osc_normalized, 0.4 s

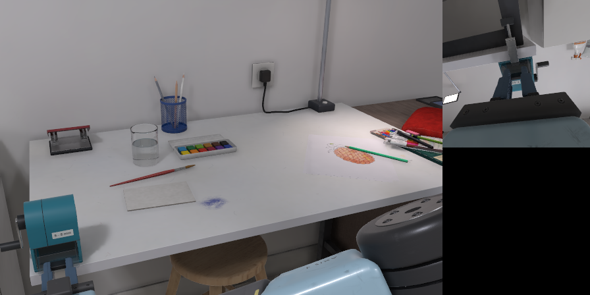R 435 802 22, 100 0 1, 0 100 0, 23. Camera -222 778 495, 86 -34 -38, -37 -93 0

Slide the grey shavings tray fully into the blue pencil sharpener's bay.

[0.064, 0.003, 0.000, 0.000, 0.000, 0.000, 0.72]
